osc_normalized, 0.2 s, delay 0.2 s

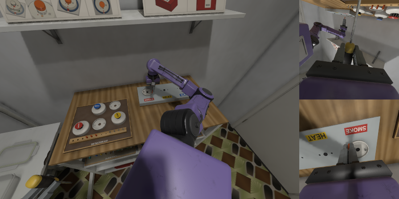R 329 -578 111, 1 1 -100, 78 63 1, 7. L 396 81 194, 0 -100 -6, 100 0 0, 29. Base. Head -62 49. Camera 86 -69 647, 30 -58 -76, -89 -46 0

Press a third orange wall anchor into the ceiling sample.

[-0.067, -0.151, -0.053, -0.004, -0.002, -0.005, 1.00, 0.000, 0.000, 0.000, 0.000, 0.000, 0.000, 1.00, 0.000, 0.000, 0.000, 0.000, 0.000]
